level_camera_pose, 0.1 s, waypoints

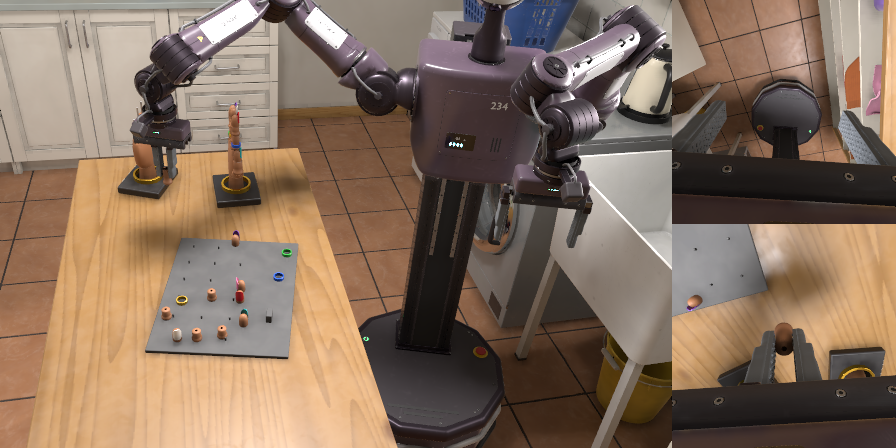R -326 775 1227, 0 100 0, -98 0 18, 16. L 371 645 876, 0 100 0, -99 0 11, 110. Base. Camera 1829, 3 59 81, 100 -6 0
R419694557500600500402500518016 L593661469500600500401500511110 B500500500

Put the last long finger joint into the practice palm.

R414687568500600500402500518000
